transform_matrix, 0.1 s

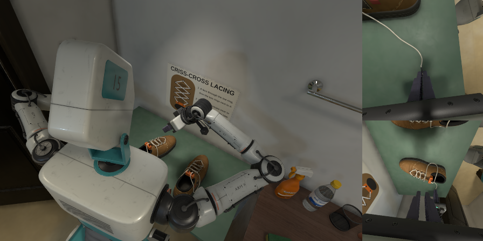R 402 -30 276, 18 56 -81, -95 31 1, 14. L 373 300 22, 0 0 -100, -97 25 0, 4. Base. Camera -180 -269 924, 70 21 -68, 37 -92 9
right matrix: -0.256 -0.951 0.176 0.402 -0.766 0.311 0.562 -0.030 -0.589 0.009 -0.808 0.276; gripper: 0.014
left matrix: -0.248 -0.969 0.002 0.373 -0.969 0.248 -0.001 0.300 0.000 -0.002 -1.000 0.022; gripper: 0.004
base: 0.000 0.000 0.000

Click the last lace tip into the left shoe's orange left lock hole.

right matrix: -0.149 -0.983 0.107 0.426 -0.741 0.182 0.646 0.009 -0.655 0.017 -0.756 0.272; gripper: 0.023
left matrix: -0.226 -0.974 -0.003 0.379 -0.973 0.226 -0.048 0.291 0.047 -0.008 -0.999 0.066; gripper: 0.000
